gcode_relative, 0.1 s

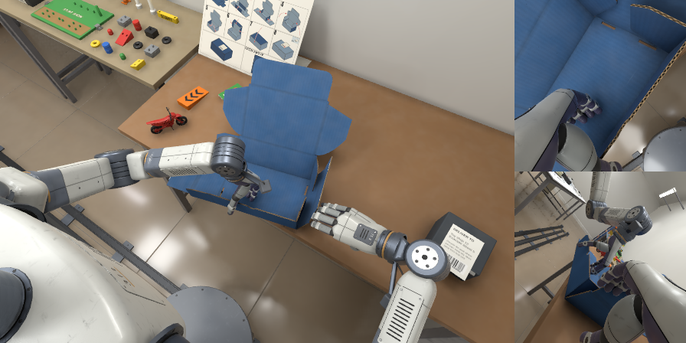R 458 -238 880, 20 46 -86, -18 88 43, 70, tips 15 4 124, 21 89 126, 5 88 125, -12 90 122, -29 94 107. L 420 7 819, -49 5 -87, -86 9 50, 77, tips 16 -2 124, 20 -92 126, 4 -95 125, -12 -91 122, -28 -93 108. Base. Camera 177 -250 1588, 40 31 -86, 55 -83 -5

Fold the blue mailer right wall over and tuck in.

T1 G91 G1 X6.9 Y11.6 Z5.4 A-0.6 B-0.1 C-0.8 S70.2
T2 G91 G1 X0.0 Y0.0 Z0.0 A0.0 B0.0 C0.0 S75.4
T2 M100 (index) 0.9 1.0 0.4
T2 M100 (ring) 0.0 1.1 0.0
